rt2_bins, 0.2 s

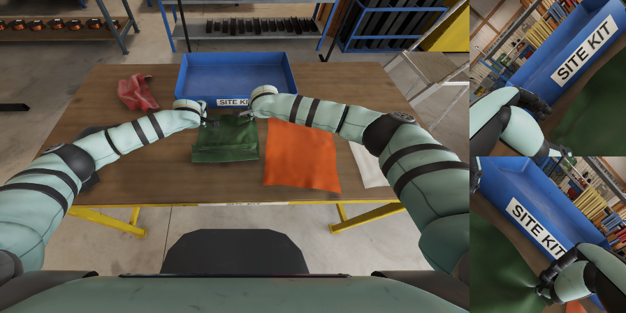R 590 -61 38, 5 5 -100, 100 1 5, 0, tips 12 35 104, 18 40 105, 3 39 106. L 593 118 32, 20 -4 -98, -98 0 -20, 51, tips 13 -8 105, 18 -71 106, 3 -71 105. Base. Head 0 55. Camera 100 0 557, 52 0 -86, 0 -100 0

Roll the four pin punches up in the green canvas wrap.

0 128 128 128 128 128 128 255 128 128 128 128 128 128 128 128 128 130 128 129 130 134 129 138 128 121 128 128 135 128 128 135 128 128 128 128 128 128
